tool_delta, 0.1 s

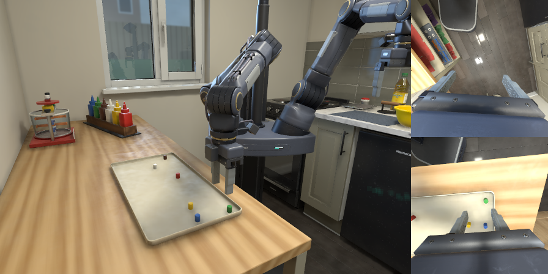R 44 315 600, -1 100 0, 49 0 -87, 54. L 555 90 731, 0 100 0, 100 0 0, 110. Base. Camera 395, 0 29 96, 100 0 0

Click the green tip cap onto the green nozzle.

R514518509499500500500 L500500500 B500500500
